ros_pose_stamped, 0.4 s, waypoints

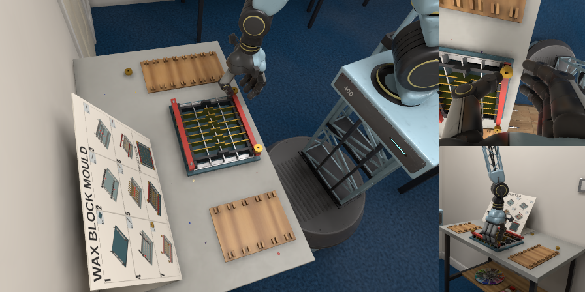R 397 -273 871, 0 1 -100, -100 6 0, 37, tips 0 -31 175, 30 29 178, 0 29 178, -30 29 178. Camera 836 244 1610, -32 -40 -86, -88 46 11
pose: {position: {x: 0.3971, y: -0.2727, z: 0.8708}, orientation: {x: -0.685, y: 0.729, z: 0.004, w: 0.001}}
gripper: {position: 0.0372}
thumb: {thumb_x: 0.0000, thumb_y: -0.0312, thumb_z: 0.1753}
index: {index_x: 0.0303, index_y: 0.0293, index_z: 0.1783}
middle: {middle_x: 0.0000, middle_y: 0.0293, middle_z: 0.1781}
ring: {ring_x: -0.0303, ring_y: 0.0293, ring_z: 0.1782}

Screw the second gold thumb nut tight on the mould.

pose: {position: {x: 0.3952, y: -0.2759, z: 0.8711}, orientation: {x: -0.926, y: 0.377, z: 0.003, w: 0.001}}
gripper: {position: 0.0334}
thumb: {thumb_x: 0.0000, thumb_y: -0.0282, thumb_z: 0.1735}
index: {index_x: 0.0303, index_y: 0.0297, index_z: 0.1782}
middle: {middle_x: 0.0000, middle_y: 0.0296, middle_z: 0.1781}
ring: {ring_x: -0.0303, ring_y: 0.0295, ring_z: 0.1783}
